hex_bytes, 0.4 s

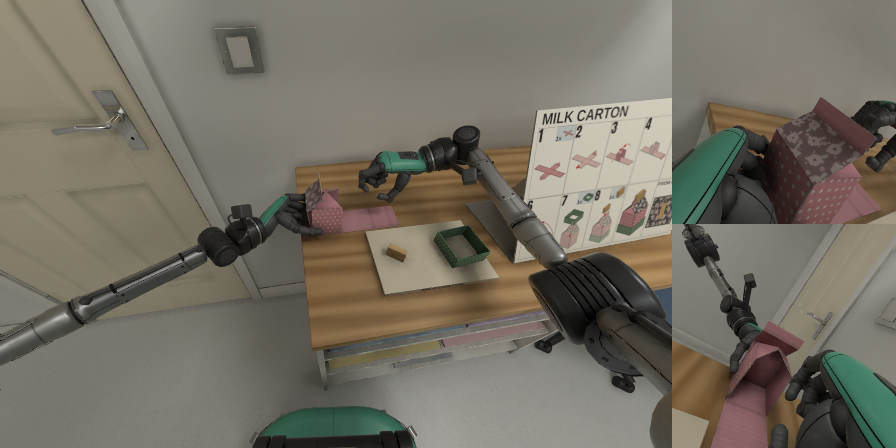R 81 380 429, -52 85 -11, -86 -52 3, 15, tips 17 26 106, 17 67 107, 6 44 74, -10 40 66, -21 39 60. L -43 418 399, 91 40 12, 6 16 -99, 46, tips 14 -7 124, 15 -91 126, 7 -43 70, -10 -41 62, -21 -40 56. Base. Head -2 41. Camera 449, 0 74 67, 100 0 0

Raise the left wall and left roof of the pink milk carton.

7F66187D9B127966E4D7A8008008008008008008008008008008008008008008008008008008008008008BB800800800800800800800800800800800800800800800800800800800800
